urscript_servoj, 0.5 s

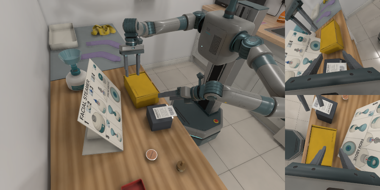R joints 86 6 -58 64 -104 99 -34, 743 42 172, 9 28 -96, 100 -5 8, 56. L joints 72 68 -69 111 106 -47 -69, 633 249 127, 39 -69 -61, -84 1 -54, 85. Torso joints 587. Base. Camera 1039 751 742, -33 -64 -69, -90 43 3
servoj([1.4952, 0.1025, -1.0151, 1.1092, -1.8129, 1.7305, -0.5993]) # right
rq_move(144) # right
servoj([1.2555, 1.1795, -1.2048, 1.9319, 1.8427, -0.8240, -1.2118]) # left
rq_move(85) # left
set_torso([0.587])
set_base([0.000, 0.000, 0.0000])

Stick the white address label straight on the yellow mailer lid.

servoj([1.5590, 0.0077, -1.0530, 0.8587, -1.8230, 1.7642, -0.6869]) # right
servoj([0.9160, 1.4167, -1.0884, 2.0107, 2.1405, -0.4417, -2.0046]) # left
set_torso([0.588])
set_base([0.000, 0.000, 0.0003])
